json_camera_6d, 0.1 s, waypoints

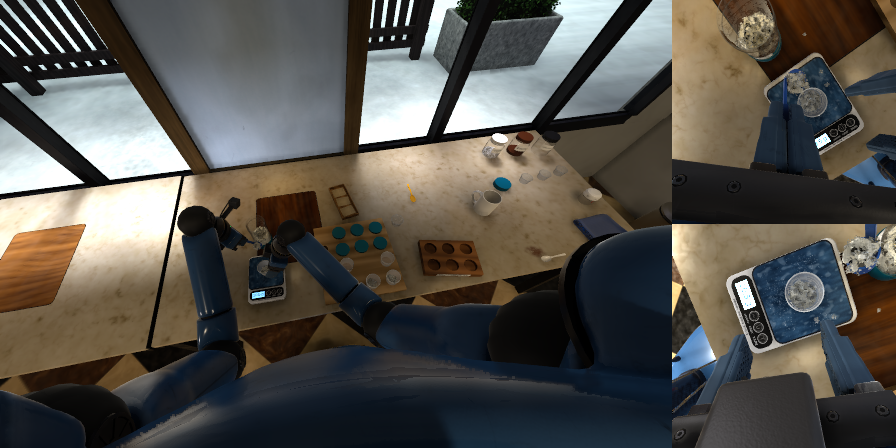R -214 135 820, -42 49 76, 0 -84 54, 66. L -305 52 786, 9 26 96, 81 54 -22, 6. Base. Head -10 57. Camera 922, 0 -54 -84
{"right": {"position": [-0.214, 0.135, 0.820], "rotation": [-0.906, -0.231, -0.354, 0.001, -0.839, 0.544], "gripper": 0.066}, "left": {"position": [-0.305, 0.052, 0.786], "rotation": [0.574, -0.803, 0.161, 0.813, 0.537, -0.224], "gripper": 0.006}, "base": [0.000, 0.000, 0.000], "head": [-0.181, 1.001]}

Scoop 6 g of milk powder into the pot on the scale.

{"right": {"position": [-0.214, 0.135, 0.821], "rotation": [-0.906, -0.231, -0.354, 0.001, -0.839, 0.544], "gripper": 0.066}, "left": {"position": [-0.297, 0.093, 0.799], "rotation": [0.573, -0.805, 0.151, 0.813, 0.537, -0.225], "gripper": 0.000}, "base": [0.000, 0.000, 0.000], "head": [-0.181, 0.986]}
